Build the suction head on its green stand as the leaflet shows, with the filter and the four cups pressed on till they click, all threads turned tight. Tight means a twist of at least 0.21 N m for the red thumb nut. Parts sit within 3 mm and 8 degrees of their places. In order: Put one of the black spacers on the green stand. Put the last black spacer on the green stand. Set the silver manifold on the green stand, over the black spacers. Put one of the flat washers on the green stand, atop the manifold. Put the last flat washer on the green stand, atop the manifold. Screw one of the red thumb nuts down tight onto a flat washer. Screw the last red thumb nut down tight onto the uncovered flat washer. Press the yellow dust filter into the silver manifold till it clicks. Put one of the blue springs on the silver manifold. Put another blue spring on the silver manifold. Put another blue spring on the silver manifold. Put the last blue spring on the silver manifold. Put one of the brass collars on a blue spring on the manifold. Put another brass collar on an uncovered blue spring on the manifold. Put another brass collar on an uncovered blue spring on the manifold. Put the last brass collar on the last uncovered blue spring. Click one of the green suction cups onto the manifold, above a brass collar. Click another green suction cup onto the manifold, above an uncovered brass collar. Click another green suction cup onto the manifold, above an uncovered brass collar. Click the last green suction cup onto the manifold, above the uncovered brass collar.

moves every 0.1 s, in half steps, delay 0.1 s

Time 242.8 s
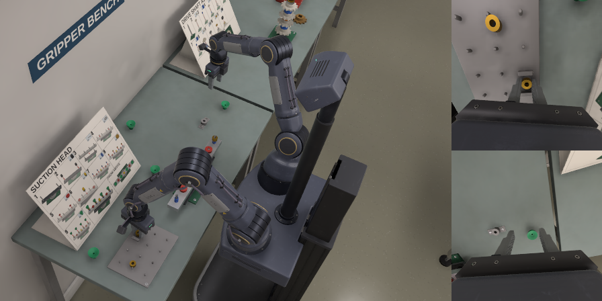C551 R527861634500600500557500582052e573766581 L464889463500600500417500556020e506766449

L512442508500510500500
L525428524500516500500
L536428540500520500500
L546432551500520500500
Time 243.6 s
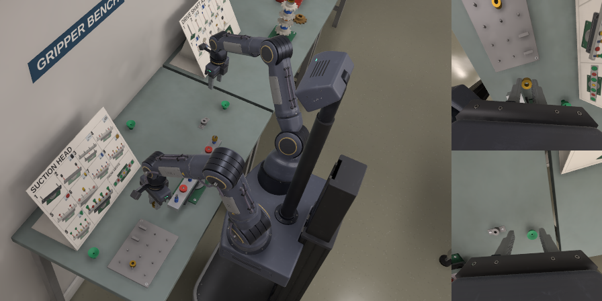C551 R527861634500600500557500582052e573766581 L479862480499600500432499573020e526755442

L559460567500514500500
L561464568500516500500
L563470570500518500500
L564476572502518498500
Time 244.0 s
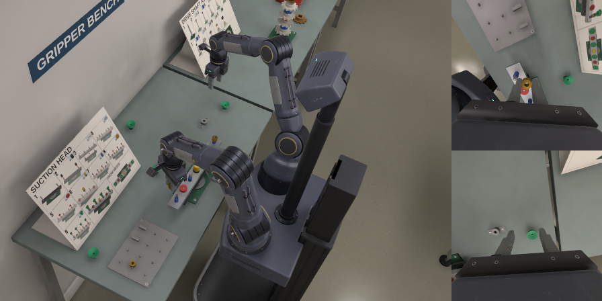C551 R527861634500600500557500582052e573766581 L493853497499600499443500582020e532753442

L561486568502520498500
L553502560500522500500
L543516545500522500500
L525526526502518500500
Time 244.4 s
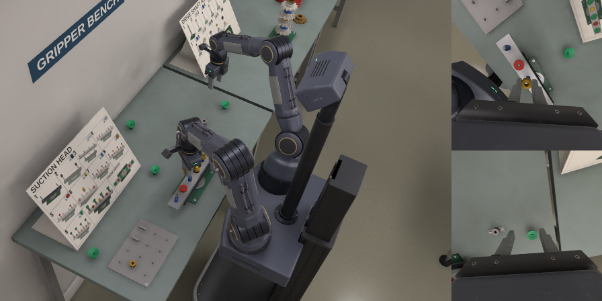C551 R527861634500600500557500582052e573766581 L505853510500600499457501590020e532753450

L512524508502510500500
hold
L502500498500502500500
L500498498
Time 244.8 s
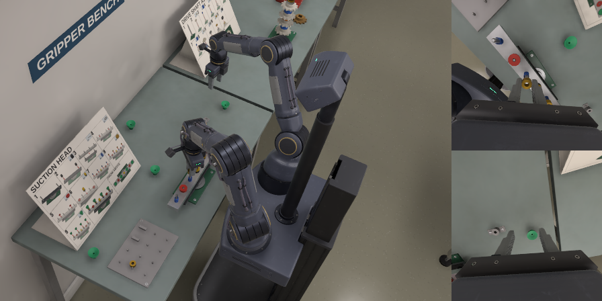C551 R527861634500600500557500582052e573766581 L506857511500600500461500592020e531753452

hold
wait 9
L501502496
L503506495
L504510497
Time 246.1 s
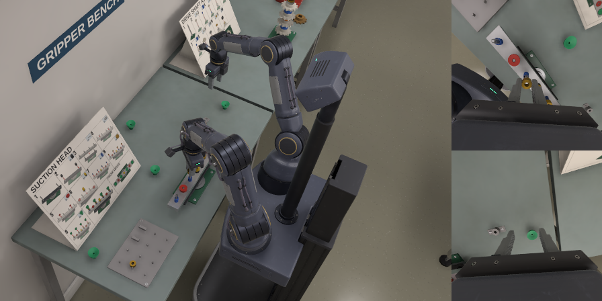C551 R527861634500600500557500582052e573766581 L506857511500600500461500592020e531753452

L502510500
L502510498
L502510498
L502510498
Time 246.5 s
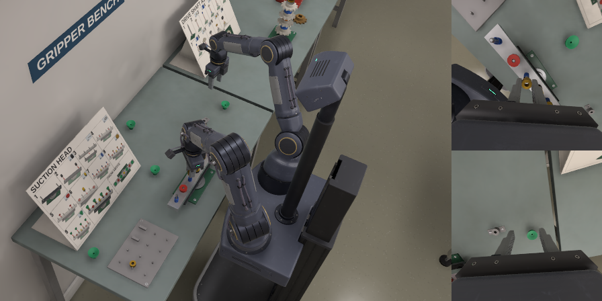C551 R527861634500600500557500582052e573766581 L506859511500600500461500592020e530753453

L502510498
L502510498
L500510498
L500510498
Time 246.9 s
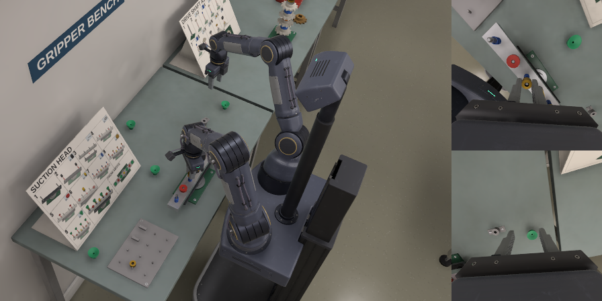C551 R527861634500600500557500582052e573766581 L506862511500600500461500592020e529754455

L502510498
L502506498
L502502498
hold
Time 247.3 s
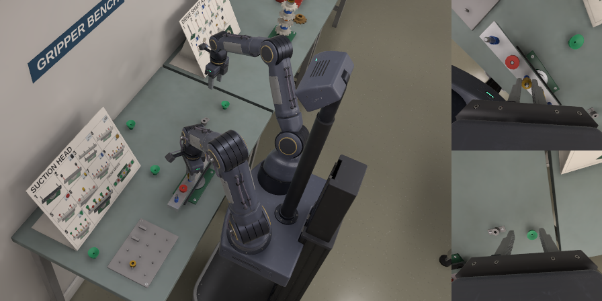C551 R527861634500600500557500582052e573766581 L506864511500600500461500592020e529754456

hold
L502498498500500500510
L502498498500500500508
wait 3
L500500498
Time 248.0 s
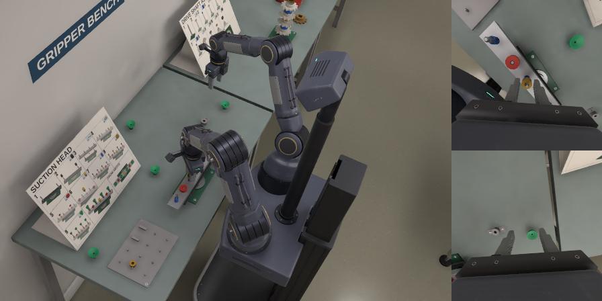C551 R527861634500600500557500582052e573766581 L506864511500600500461500592028e529754456

L500496498
L499480496502506500500
L499464494502512500500
L493460483500522500500
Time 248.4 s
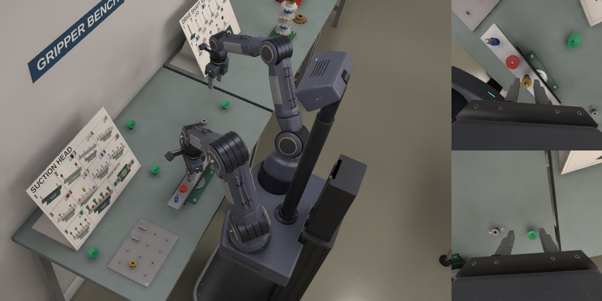C551 R527861634500600500557500582052e573766581 L506861511500600500464500593028e529754455

L487466470500532500500
L477476453500536500500
L469484440500538500500
L463490429500536500500
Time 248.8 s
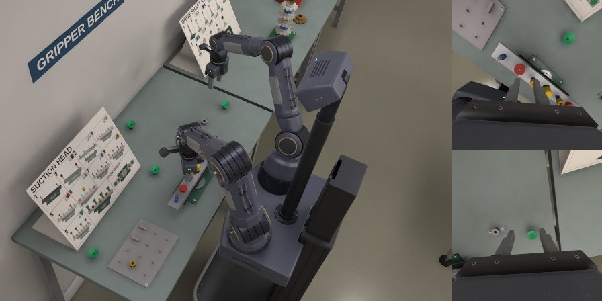C551 R527861634500600500557500582052e573766581 L502855504500600500487500599028e531753446

L457498420498536500500
L454504411498536500500
L451510409500536500500
L449516407500534502500
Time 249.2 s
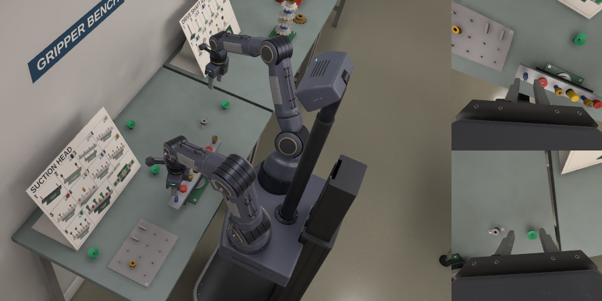C551 R527861634500600500557500582052e573766581 L492855486501600500515500599028e533754435

L451520407498534502500
L451522409498532500500
L452524411500532500500
L452528411500534500500
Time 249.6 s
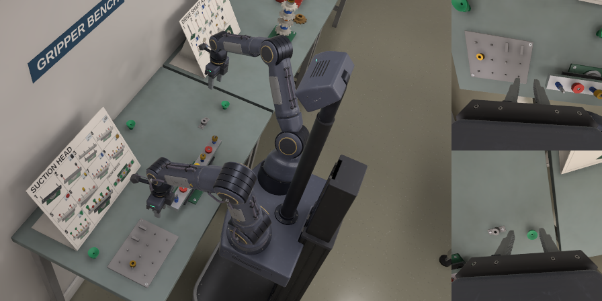C551 R527861634500600500557500582052e573766581 L481859466500600500539500592028e533754430

L452532411500534502500
L454536415498534502500
L457540420498536502500
L461542428500536500500
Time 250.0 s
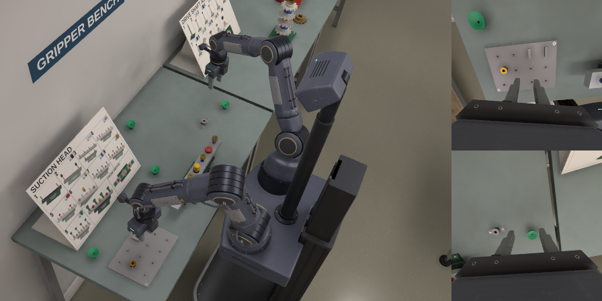C551 R527861634500600500557500582052e573766581 L470867447500600500562500579028e528756430

L466542437500536500500
L475542452498536502500
L482540465498536502500
L491530481500528502500
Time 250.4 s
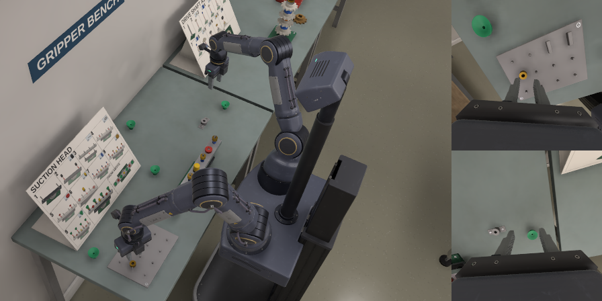C551 R527861634500600500557500582052e573766581 L463877434500600500581500559028e518761429

L499520492500518500500
L502510498
L502502500
L502498500500500502500
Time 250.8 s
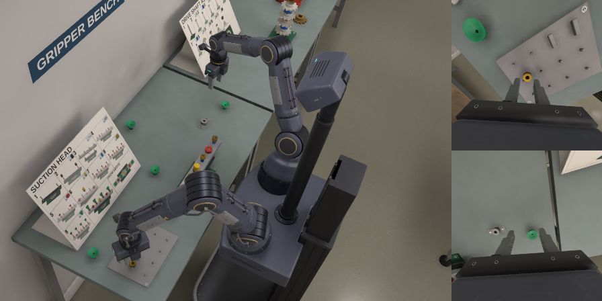C551 R527861634500600500557500582052e573766581 L462881433500600500587500549028e513763428

hold
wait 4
L502500502
hold
hold
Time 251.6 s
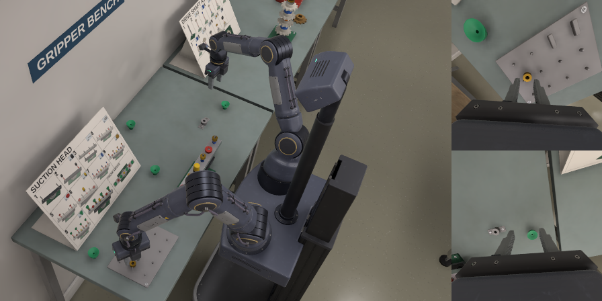C551 R527861634500600500557500582052e573766581 L462881433500600500587500549028e514763428

L502502500
L502518500
L502534500
L502536500
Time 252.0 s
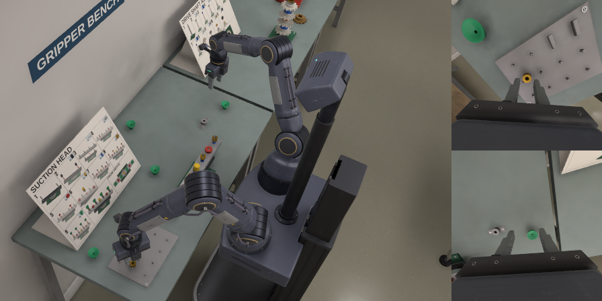C551 R527861634500600500557500582052e573766581 L462884433500600500587500549028e511765429

L502526500
L502512502
hold
hold
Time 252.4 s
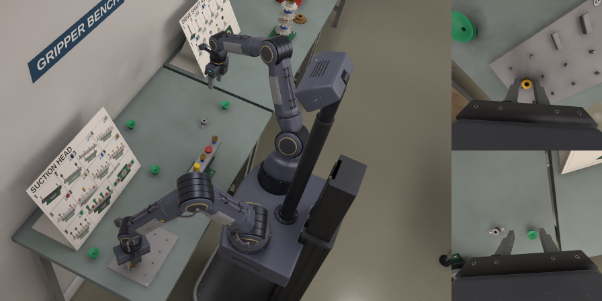C551 R527861634500600500557500582052e573766581 L462889433500600500587500549028e508766429

hold
L502500498500500500484
hold
L500498500
hold
L502498500
hold
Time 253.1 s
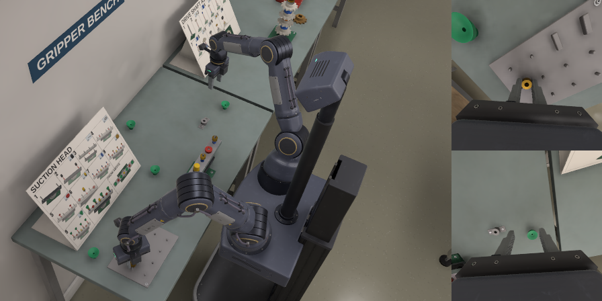C551 R527861634500600500557500582052e573766581 L462889433500600500587500549020e508767429

L502490502
L505472503
L513458518500500500490
L528452542
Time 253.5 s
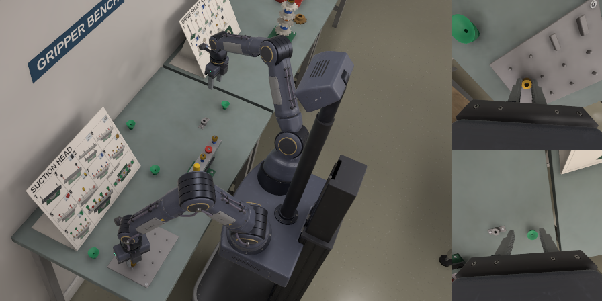C551 R527861634500600500557500582052e573766581 L463886434500600500587500549019e510765429

L539452560
L543450570
L546450575
L549450579
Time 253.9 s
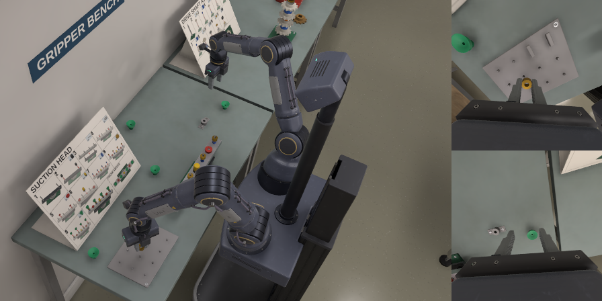C551 R527861634500600500557500582052e573766581 L470876446500600500587500549019e521759431

L550452578
L548454577
L548458577
L549458581
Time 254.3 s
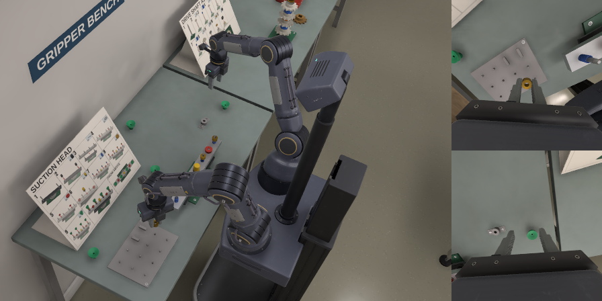C551 R527861634500600500557500582052e573766581 L481864465499600500587501549019e531755430

L550462578
L550466576
L542478568
L529496548
